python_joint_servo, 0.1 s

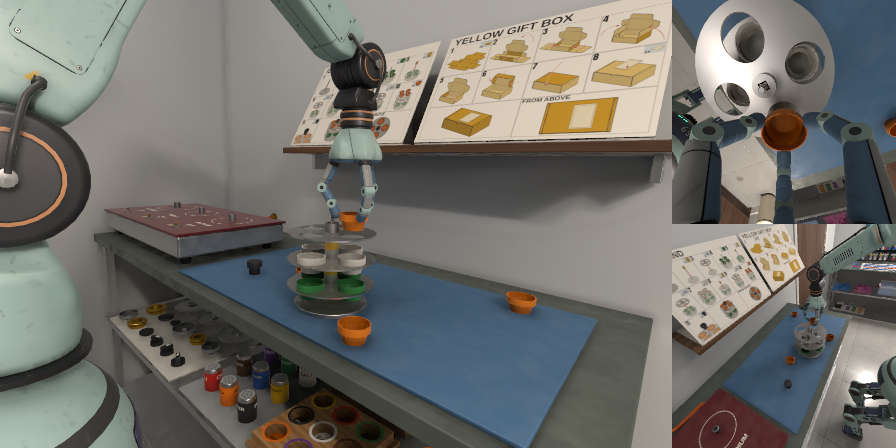R joints 2 10 104 1 56 52, 437 -18 203, 0 0 -100, 57 -82 0, 48, tips 0 -32 146, 28 16 146, -28 16 146. Torso joints 230. Base. Camera -63 -448 291, 72 68 -17, 69 -72 2
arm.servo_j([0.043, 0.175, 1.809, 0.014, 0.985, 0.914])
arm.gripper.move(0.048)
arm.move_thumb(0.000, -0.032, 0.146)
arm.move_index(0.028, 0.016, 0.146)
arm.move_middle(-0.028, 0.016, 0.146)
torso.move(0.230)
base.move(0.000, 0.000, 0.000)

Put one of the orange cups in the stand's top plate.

arm.servo_j([0.043, 0.178, 1.812, 0.015, 0.980, 0.913])
arm.gripper.move(0.034)
arm.move_thumb(0.000, -0.025, 0.144)
arm.move_index(0.017, 0.011, 0.142)
arm.move_middle(-0.018, 0.009, 0.142)
